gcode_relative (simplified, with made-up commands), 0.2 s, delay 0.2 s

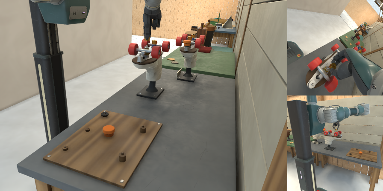R 481 -3 1064, 0 1 -100, -33 94 1, 16, tips 16 31 124, 24 63 125, 6 63 125, -10 43 56, -22 42 51. Base. Camera 814 -921 1199, -32 86 -40, 93 36 5

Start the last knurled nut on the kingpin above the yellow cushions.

G91 G1 X0.0 Y-0.1 Z-5.6 A0.0 B0.0 C0.0 S0.9
